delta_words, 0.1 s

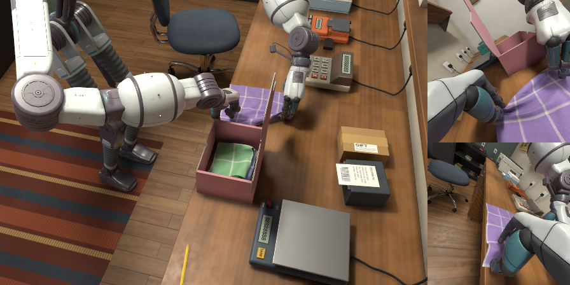R 44 971 965, 5 100 0, 63 -3 77, 27, tips 21 25 153, 22 91 155, 9 54 93. L 256 954 973, -4 99 -11, 11 12 99, 0, tips 19 -47 153, 31 -61 154, 9 -56 79. Base. Camera 1743, 0 75 66, 100 0 0

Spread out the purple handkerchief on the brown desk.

R down 1 tipaway 0 open 1t500499500i500500500m500500499 L up 13 away 5 tipnear 5 ccw 1 tipleft 1t504483495i497516493m500500500 B500500500
